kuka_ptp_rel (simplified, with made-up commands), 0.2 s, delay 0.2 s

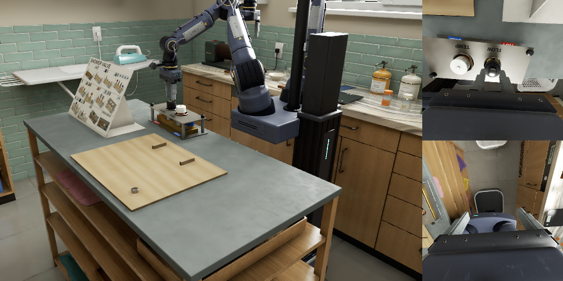R joints -42 10 -3 90 -15 92 39, 348 -80 366, 0 0 -100, 0 -100 0, 110. L joints -35 50 -98 113 46 62 10, 339 403 136, 1 0 -100, 100 -6 1, 31. Torso joints 562. Base. Camera -947 1272 563, 70 -60 -38, -65 -76 1

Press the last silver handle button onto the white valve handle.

R: PTP_REL {A1 -0.01, A2 0.06, A3 0.01, A4 -0.32, A5 0.01, A6 0.27, A7 -0.05}
L: PTP_REL {A1 5.22, A2 -4.37, A3 -1.73, A4 0.10, A5 -2.10, A6 -1.63, A7 -7.14}
SET_torso({t1 -1.5})
